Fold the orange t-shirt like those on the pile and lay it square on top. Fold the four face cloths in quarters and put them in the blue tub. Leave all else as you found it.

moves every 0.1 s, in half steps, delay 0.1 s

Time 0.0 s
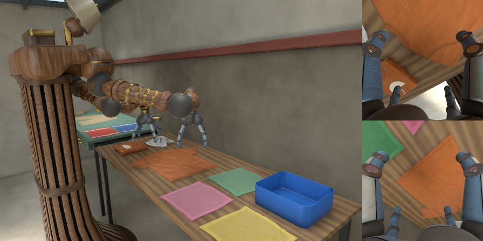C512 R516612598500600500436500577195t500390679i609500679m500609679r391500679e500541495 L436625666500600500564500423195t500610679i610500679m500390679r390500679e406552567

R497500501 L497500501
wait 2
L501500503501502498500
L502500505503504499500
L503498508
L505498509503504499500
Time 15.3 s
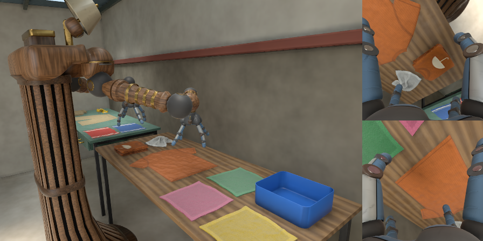C512 R515613597500600500436500577189t500395680i641500662m500604681r359500662e500542494 L410596674500600500423500436190t500605680i641500662m500396680r356500659e337543746

R483506489t500503499m500498499 L501512485m500503499
R481506489t500507500m500496500 L502514481t500495499m500503499
R482508487t500504500 L503516479500502500500i503500497m500503500
R482508487500502500500t500508500m500492500 L503518479t500492500m500504500
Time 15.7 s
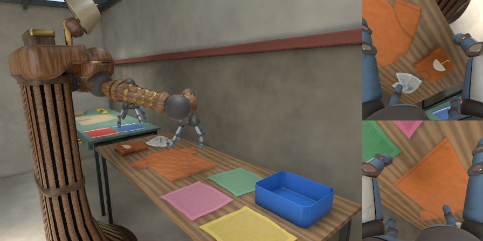C512 R511614594500600500436500577181t500400679i642500661m500601679r358500661e498543492 L411599670500600500423500436182t500601679i643500660m500399679r356500659e341542746

R480510486t500502501m500494501 L503518479t500497500m500505500
R478510487t500511503i501500499m500481503r499500499 L503518479t500494500m500510500
R478510487t500499500i504500496m500499499r496500496 L503520479500502500500t500499501m500505501
R478512485500502500500t500504499m500496499 L504522478t500490502i501500499m500517502r501500501
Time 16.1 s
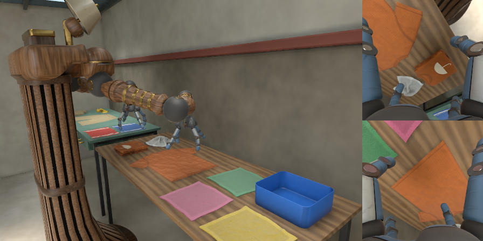C512 R507616592500600500437500578162t500408681i641500662m500589681r359500662e496545489 L413603666500600500422500437168t500594679i642500661m500407679r356500659e346545745

R478512485t500505498m500503498 L503522475t500499500i504500496m500502500r498500498
R478512487t500509499m500494499 L503522475498502499500t500495499m500506499
R478514487t500509499m500492499 L502524477t500494499m500500499
R477516484500502500500t500505501i503500497m500487501r497500497 L502524477501502498500t500491499m500507499
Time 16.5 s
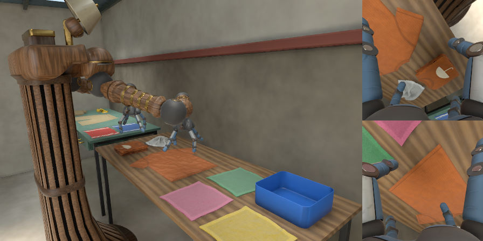C512 R503619589500600500438500578154t500414679i641500662m500587679r359500662e493547485 L414607661499600500422499438156t500589679i641500662m500414680r356500660e350548743

R477516484t500497500i505500495m500499500r495500495 L503524475501502498500t500491500m500503500
R478516485500502500500t500501500m500497500 L503526475t500492500m500508500
R478516485t500507499m500497499 L502526477500502500500t500494500m500504500e520512490
R478518487500502500500t500512500m500489500 L501528476t500494500m500509500e520512490
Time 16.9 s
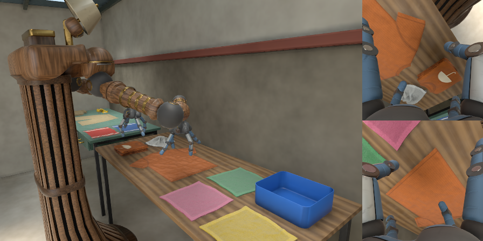C512 R498622585500600500439500579145t500416679i640500663m500581679r360500663e490549482 L415613656500600500421500439138t500578679i641500662m500420679r357500660e355552740

R479518488t500511500m500495500r494500495 L503528475t500495500m500504500e520514490
R478520487t500508500m500495500 L502528477500502500500t500494500m500504500
R480520486500502500500m500495500e489504490 L502528479t500497500m500505500
R482520487t500506500m500490500 L500528478498502499500t500496500
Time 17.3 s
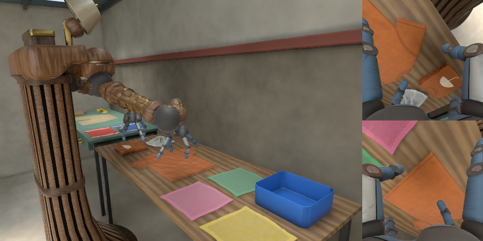C512 R494626582500600500440500580125t500429679i640500663m500573679r356500659e487551479 L416619651499600500420500440126t500571679i641500662m500426679r357500660e360555738

R480518486i506500495m500495500 L500530478498502499500t500496500m500505500
R479520488500502500500t500505500m500495500 L500530478t500495500m500505500
R481520489t500505500m500495500 L500528478501502498500t500495500m500505500
R483520489500502500500t500505500 L502528479t500495500m500509500
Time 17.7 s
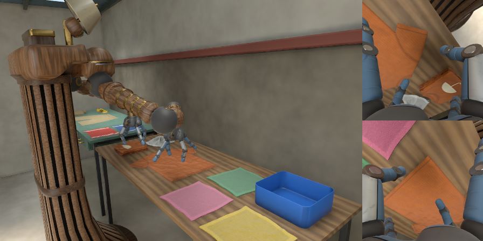C512 R490631580500600500441500581112t500435679i644500659m500566679r354500658e484553476 L417625646500600500419500441115t500567679i641500662m500432679r357500660e363559735

R484520488t500505500m500495500 L501530480500502500500t500495500m500505500
R485522490500502500500t500505500m500491500 L499530479t500495500m500509500
R485522490t500505500m500495500 L498528481500502500500t500495500m500506500
R485520490t500509500m500491500 L497528483t500491500m500506500
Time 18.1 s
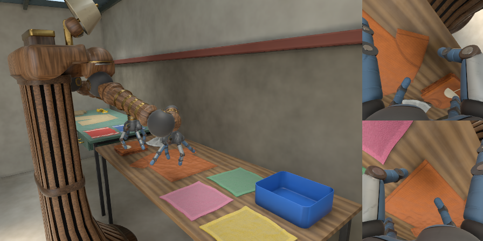C512 R488635577500600500442500581098t500441679i646500658m500559679r354500658e481555474 L417631641500600500419500442101t500561679i641500662m500440679r357500660e366563732

R486520491500502500500t500505500 L499528484t500495500m500506500
R488520492t500508500m500494500 L499528484499502497500t500495500m500506500e509510491
R488520492m500494500 L497528483t500495500m500506500
R488520492t500506500m500494500 L498526486t500495500m500506500
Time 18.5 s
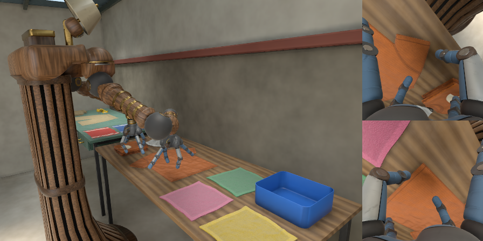C512 R485640575500600500443500582083t500449679i646500658m500552679r354500658e479558472 L417637638500600500418500443087t500554679i641500662m500447679r357500660e368567729

R488520492t500505500m500494500 L496526485t500495500m500506500
R490520493t500505500m500494500 L496526485500500500500t500495500m500506500
R492520494t500505500m500494500 L497524488t500495500m500506500
R492520494t500505500m500494500 L496524489t500491500m500506500
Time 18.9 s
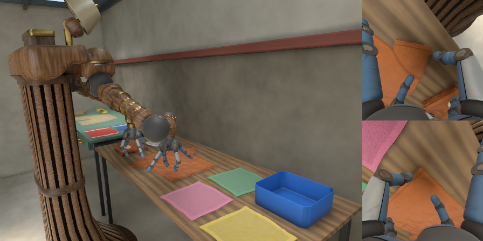C512 R483644574500600500443500582069t500456679i646500658m500545679r354500658e477559471 L417643634500600500418500443074t500547679i641500662m500453679r357500660e370570727

R491520496t500505500m500494500 L496524489t500495500m500506500
R493518496t500509500m500494500 L498522490t500495500m500506500
R493518496t500505500m500494500 L497520492t500495500m500506500
R493518496t500508500m500494500 L496520494t500493500m500506499
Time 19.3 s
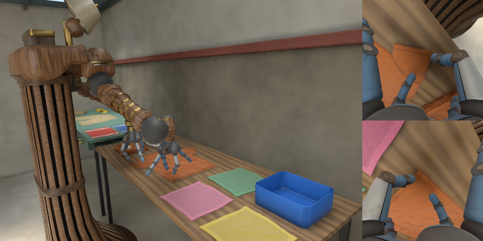C512 R482648573500600500443500582054t500464679i646500658m500538679r354500658e475561470 L417648632500600500418500443060t500540679i641500662m500460679r357500660e370573725

R495516496m500494500 L496518494t500495500m500506499
R495512496m500494499 L496516494t500495500m500506500e504502495
R495512497t500505500m500494499 L496514494t500495500m500505500
R496510500t500505500m500494500 L498510495t500495500m500505500
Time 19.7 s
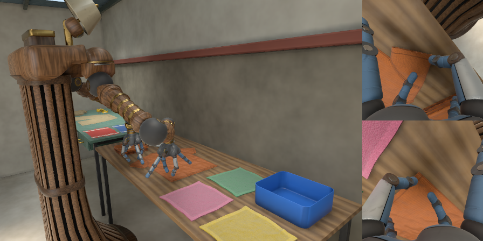C512 R481651572500600500443500582041t500470679i646500658m500531679r354500658e474562470 L417651631500600500418500443046t500533679i641500662m500467679r357500660e370575724

Rt500505500 L497506496
Rt500502499m500497499 Lt500492496i503500498m500513494r500500499
Rt500510495i497500502m500486493r503500502 Lt500498500i505500496m500502500r497500498
R498500499t500503499i499500500m500495498r501500500 Lt500495498i503500497m500507497r498500498
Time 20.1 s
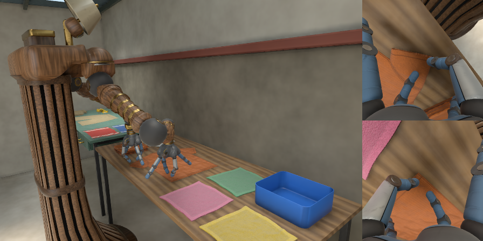C512 R481652572500600500443500582031t500475678i646500658m500526678r354500658e474563470 L417652630500600500418500443031t500526677i642500661m500475676r358500661e371575723

Rt500506498i498500502m500490496r502500502 Lt500491496i498500502m500513494r500500499
Rt500507496i492500506m500488494r508500506 Lt500500501i501500498m500500501r497500497
R496500498t500495502i502500499m500506503r498500499 Lt500505503i504500496m500494504r495500496
Li504500496r497500497
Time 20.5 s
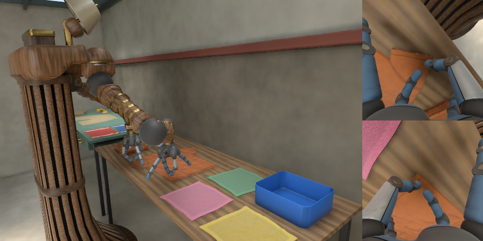C512 R481652572500600500443500582009t500484674i641500662m500512672r359500662e474563470 L417652630500600500418500443021t500522676i642500661m500481675r360500663e371575723

Lr495500496
Rt500497502 Lt500501500r497500497
hold
R497502501r498500498 Lm500499500
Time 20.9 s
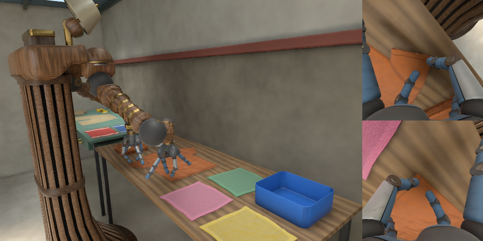C512 R481652572500600500443500582030t500475679i645500659m500524678r355500659e473563470 L417652630500600500418500443034t500527679i645500658m500474679r355500658e371575723

R497504501i502500498 L497504501
R497508501 L498508504
R496512503 L498512504
R496514503 L498516504
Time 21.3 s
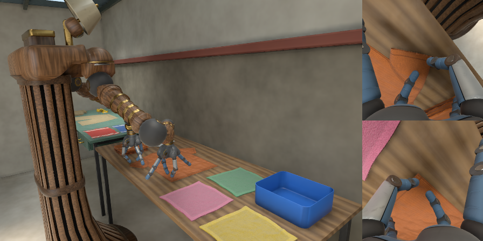C512 R481653572500600500443500582030t500475679i644500659m500524678r356500659e473563470 L417653631500600500418500443035t500527679i645500658m500473679r354500657e370576723

R496514503 L496516503
R496516503 L496516503
R496516503 L497516505
R496514503 L497516505
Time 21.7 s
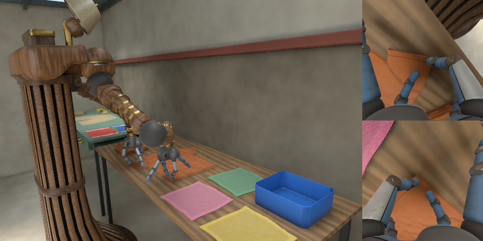C512 R481657573500600500443500582030t500475679i644500659m500524678r356500659e473565471 L417657631500600500418500443035t500527679i645500658m500473679r354500657e369577723

R496512503 L498512504
R497510501 L499510502
L497506501
hold
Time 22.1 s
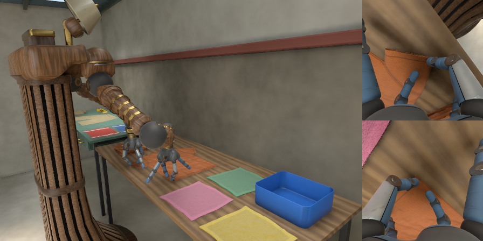C512 R480659573500600500443500582030t500475679i644500659m500524678r356500659e473566471 L417659632500600500418500443035t500527679i645500658m500473679r354500657e368577723

R497500501
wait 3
R497504501 L498504499
R497506501 L498506499
hold
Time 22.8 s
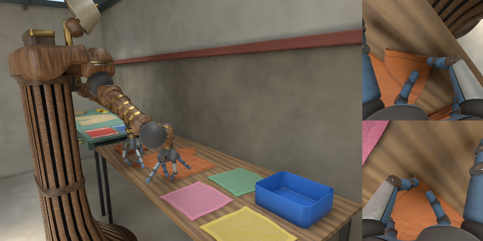C512 R480659573500600500443500582030t500475679i644500659m500524678r356500659e473567472 L417659632500600500418500443035t500527679i645500658m500473679r354500657e368578723

hold
R498504499 L497504501
L497506501
hold
R497506501 L498506499
hold
Lt500501501
hold
Rm500500501
Rt500502501i502500498m500498501r498500498 Lt500498500m500502500
Rt500506497i501500499m500492496r500500499 L499508502t500494497i498500502m500509496r503500502
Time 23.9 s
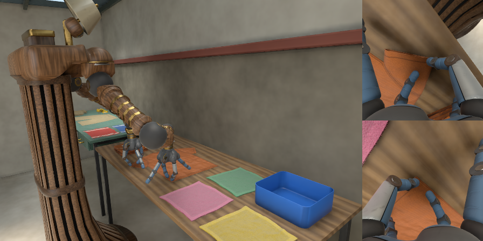C512 R480660573500600500443500582029t500476679i644500659m500524678r356500659e473567472 L417660632500600500418500443034t500527679i645500658m500473679r354500657e368578723

R496504503t500513493i497500502m500481490r503500502 L501506503t500487494i494500505m500519491r507500506
R494504504t500519489i494500505m500473483r506500505 L503506504t500482490i492500506m500527484r508500506
R494502504i492500506m500479487r507500505 L503502504i492500506m500521487r508500506
R496500505t500508496i494500505m500489493r505500504 L502500501i492500506m500512493r508500506
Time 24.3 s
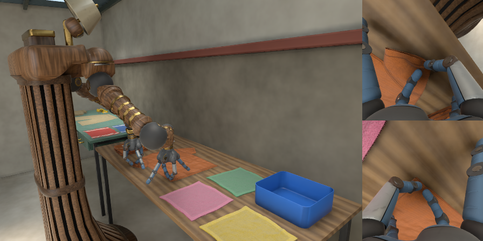C512 R480660574500600500443500582000t500488672i638500664m500508670r363500665e473567472 L417660633500600500418500443005t500514673i641500662m500489671r359500662e368578723

R496500505t500504499i494500504m500495498r506500504 L502500501t500494497i492500505r508500505
R496500503t500492507i514500489m500512510r485500488 L503502504i492500505r508500505
R496500503t500495507 L503502504t500492496i492500505m500510495r508500505
R496500505t500497505m500509508 L503500504t500489495i492500505m500512494r508500504
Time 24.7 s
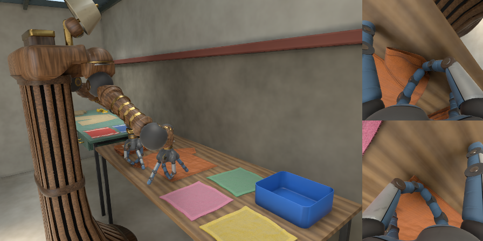C512 R479660574500600500443500582000t500489674i632500669m500506671r368500669e474568473 L418660633500600500418500443000t500513673i631500668m500494669r369500668e368578723

Rt500502502m500501503 L503500504t500488495i493500504r507500504
R496502503m500497501 Lt500487494i492500504m500513493r507500504e505492503
R495504502t500505499m500497498 L502502501t500487493i493500504m500515492
Rt500512494i496500503m500487492r503500503 Lt500486492i494500503r505500503
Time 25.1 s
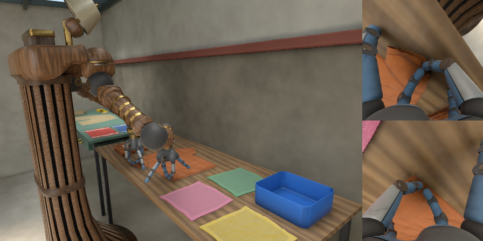C512 R479660575500600500443500582006t500488679i645500658m500514679r354500658e474568473 L419660634500600500418500443000t500512675i622500673m500493671r377500673e368577724

Rt500515492i493500506m500482488r508500507 Li495500503m500516490r505500503
Rt500513492i492500506m500483489r509500508 Lm500517489
Rt500515491i492500506m500480486r509500507
Rt500515490i492500506m500479485r509500506 Lt500486491r502500501
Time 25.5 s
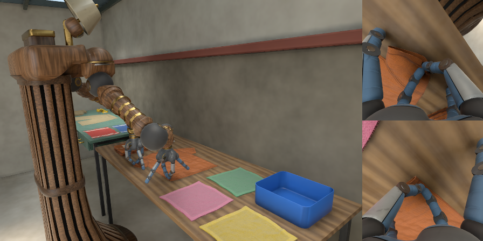C512 R479660575500600500443500582000t500495676i640500663m500509675r360500663e474568474 L419660634500600500418500443000t500511676i616500677m500493673r383500676e369576724

Ri492500505r507500505
Ri492500505r508500505
Ri492500505r508500505
Ri492500505
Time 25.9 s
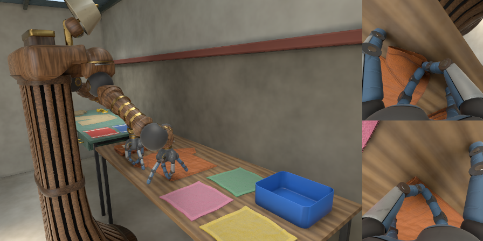C512 R479660575500600500443500582000t500495676i630500669m500509675r369500670e474568473 L419660634500600500418500443000t500511676i615500677m500493673r384500677e369576724

Ri491500505r506500503
Ri492500504r505500502
Ri494500503r504500502
Ri495500502r505500502
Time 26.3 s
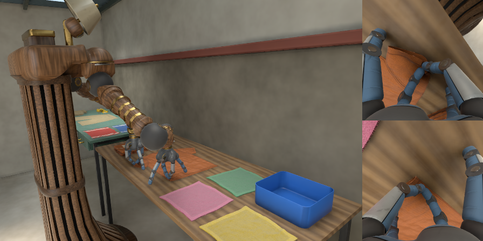C512 R479660575500600500443500582000t500495676i620500675m500509675r378500674e474568473 L419660634500600500418500443000t500511676i615500677m500493673r384500677e369576724

R499500502r505500502
R499494502 L499500502
R498490499 L499496502
R496486498 L499494502
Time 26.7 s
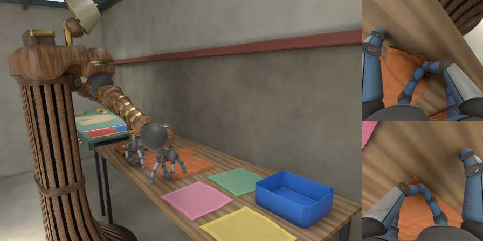C512 R479659576500600500443500582000t500495676i615500677m500509675r383500676e474568474 L419660634500600500418500443000t500511676i615500677m500493673r384500677e369576724

R498482499 L500494500
R498480499t500500503i531500480m500502504r470500481 L500492500
R497482501 L498492499
R497484501t500499502m500500503 L497492501
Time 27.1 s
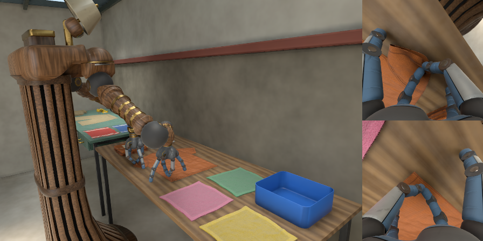C512 R479656575500600500443500582000t500495677i620500675m500509676r379500674e475566473 L420658634500600500418500443000t500511676i615500677m500493673r384500677e369576724

R497488501500502500500t500494500i509500493m500501500 L499490502
R500494500500506500500t500493500 L501490503
R500500500500510500500t500497499m500500499 L500490500
R500502500500516500500t500495500m500504500 L500490500
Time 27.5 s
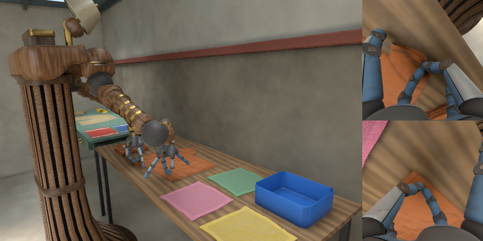C512 R479653575500600500444500583002t500490679i647500657m500511679r354500658e475566473 L420656635500600500418500443000t500511676i615500677m500493673r384500677e369575725

R500500500498518499500t500498499m500503500 L500492500
R502500501498520499500t500494500m500506500 L499492502
R502502501500522500500t500498500m500503500 L499494502
R501502498500524500500t500494500m500506500 L500494500
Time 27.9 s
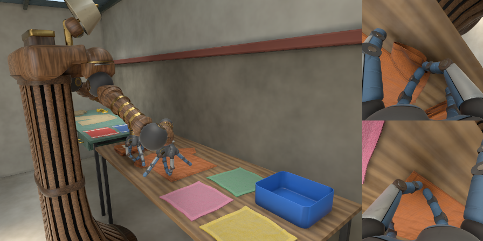C512 R479653575500600500456500590009t500486678i646500658m500514678r354500658e473569473 L420654635500600500418500443000t500511676i615500677m500493673r384500677e369574725

R500502500500524500500t500497500m500503500 L498496499
R502502501500526500500t500493500m500507500
R504502500500528500500t500497501m500503501
R504500500500530500500t500494500m500507501
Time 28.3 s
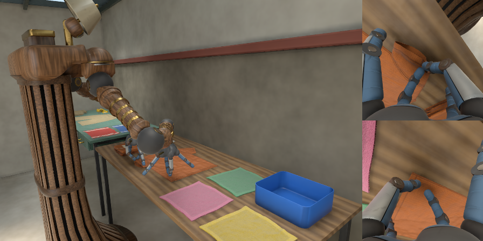C512 R480653575500600500474500597020t500480679i646500658m500519678r354500658e470573473 L420653635500600500418500443000t500511676i615500677m500493673r384500677e369574725

R502500501500530500500t500497500m500503501
R502502501500532500500t500494500m500507500e476530504
R503502499499532497500t500498500m500502500
R503502499499532497500t500494500m500507500e496508503
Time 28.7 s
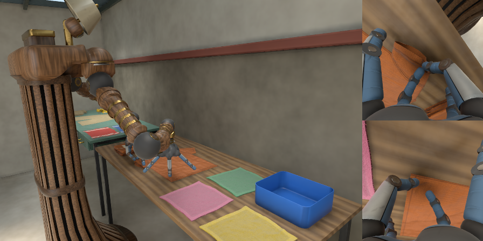C512 R481653576499600500497500600031t500474679i646500658m500525679r354500658e465578473 L420653635500600500418500443000t500511676i615500677m500493673r384500677e369574725

R502502501500532500500t500498500m500502500e511490501
R504502502500532500500t500495500m500505500
R504500500500534500500e492512503
R503500499500534500500t500498500e500502500 L498500499
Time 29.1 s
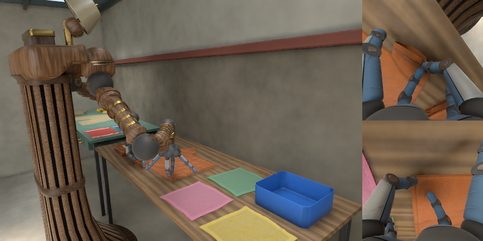C512 R482654576500600500522500598040t500470679i646500658m500530679r354500658e465580473 L420653635500600500418500443000t500511676i615500677m500493673r384500677e369574725

R503502499500532500500e511490501
R502502501500530500500
R502502501500530500500e492510503
R502500501500530500500e502498501
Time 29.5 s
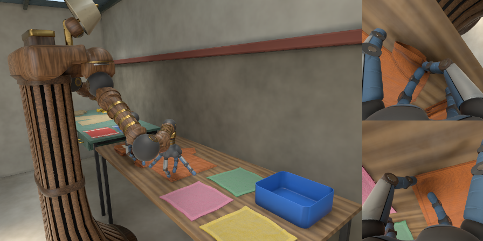C512 R483654576500600500546500589045t500468679i646500658m500532679r354500658e465580474 L420653635500600500418500443000t500511676i615500677m500493673r384500677e369574725

R502502501500528500500e513486500
R502502501500526500500
R503502499500526500500
R503500499501524498500e490512502
